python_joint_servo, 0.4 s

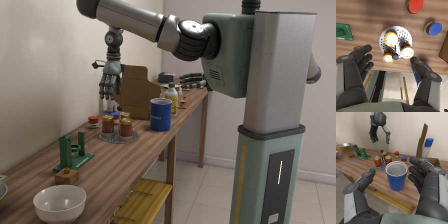R joints 27 58 -52 128 -18 2 144, 454 -5 224, 32 92 -20, 94 -33 0, 78, tips 0 -49 145, 23 47 147, 0 47 147, -23 47 146. L joints 121 52 -126 107 -77 15 -86, 496 340 198, -4 4 -100, 69 -72 -5, 90, tips 0 53 145, 23 -52 147, 0 -54 147, -23 -53 147. Torso joints 691. Base. Camera -937 883 590, 83 -48 -29, -49 -87 4
right.servo_j([0.465, 1.017, -0.905, 2.235, -0.322, 0.040, 2.505])
right.gripper.move(0.078)
right.move_thumb(0.000, -0.049, 0.145)
right.move_index(0.023, 0.047, 0.147)
right.move_middle(0.000, 0.047, 0.147)
right.move_ring(-0.023, 0.047, 0.146)
left.servo_j([2.107, 0.909, -2.199, 1.866, -1.347, 0.253, -1.504])
left.gripper.move(0.090)
left.move_thumb(0.000, 0.053, 0.145)
left.move_index(0.023, -0.052, 0.147)
left.move_middle(0.000, -0.054, 0.147)
left.move_ring(-0.023, -0.053, 0.147)
torso.move(0.691)
base.move(0.000, 0.000, 0.000)

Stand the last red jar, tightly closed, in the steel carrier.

right.servo_j([0.467, 1.016, -0.905, 2.235, -0.324, 0.038, 2.507])
left.servo_j([2.293, 0.834, -2.244, 1.960, -1.357, 0.401, -1.385])
left.move_thumb(0.000, 0.054, 0.145)
left.move_index(0.023, -0.053, 0.146)
left.move_ring(-0.023, -0.054, 0.147)
